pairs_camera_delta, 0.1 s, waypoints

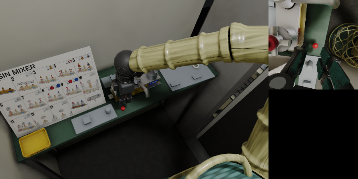R -47 33 847, -9 53 84, 33 81 -48, 30. Base. Camera 832, 8 -54 -84

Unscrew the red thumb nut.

position x=+1 y=-19 z=-14 rotation rx=-0.4 ry=+2.0 rz=+3.0 grip=+7 | base forward=+0 left=+0 turn_left=+0.0
